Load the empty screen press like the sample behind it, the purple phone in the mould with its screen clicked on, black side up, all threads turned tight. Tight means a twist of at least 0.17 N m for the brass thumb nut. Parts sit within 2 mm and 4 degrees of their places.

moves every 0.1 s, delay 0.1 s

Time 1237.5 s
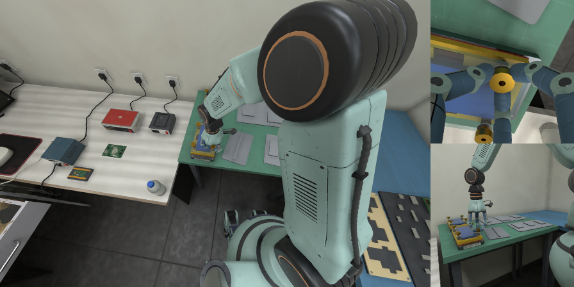C561 R496655331500600500456500410018t500483647i515508646m485509646e527524286

R500500500500544500500
R500499500500550500500i484490490m516490490
R500500500500550500500t500516492i481489489m519489489
R500500500500550500500t500518491i479488487m521487487
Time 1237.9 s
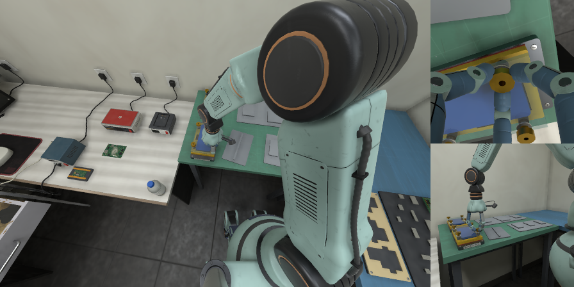C561 R496655331500600500407500463018t500483647i515508646m485509646e527524286

R500499500500551500500t500519490i478487486m521487486
R500500499500551500500
R500500499500550500500
R500499499500551500500t500517491i480489487m519488488
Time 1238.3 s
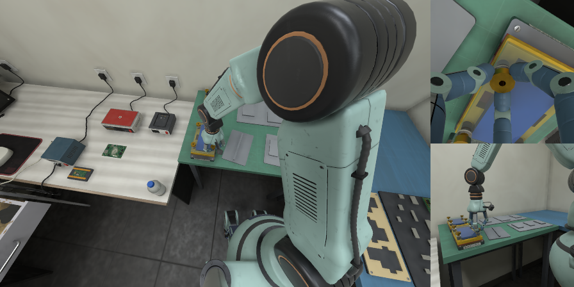C561 R496655331500600500407500537018t500483647i515508646m485509646e527524286

R500499499500550500500t500519491i477488486m520487487
R500500499500544501500m520486487
R500500500500537501500
R500499500500529500500t500515492i479494488m515483489
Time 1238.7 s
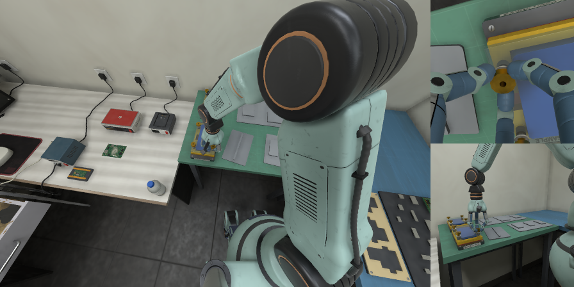C561 R496655331500600499450500587017t500484646i516503646m488513646e527524286

R500499501500521500500t500512494i481499491m510483492
R500499501500511500500t500513494i479500491m510480491
Rt500515492i477500489m511478489
R500499500500501500500t500517491i475499487m514477487
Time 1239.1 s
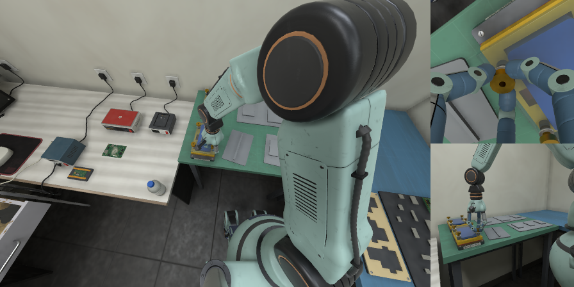C561 R496655331500600499467501595017t500484647i516503646m488513646e527524287

Rt500518490i474499486m515476486
Ri474499486m515476486
R501499500500501500500i473500486m514476486
R501499500500508500500
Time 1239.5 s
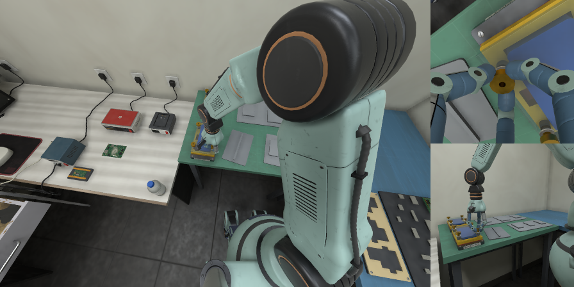C561 R496655331500600499468501595017t500484646i515504646m487512646e527524287

R501499501500516500500m514475486
R501499501500527500500t501517491i473501487
R501499500500534500500
R501499500501531500500
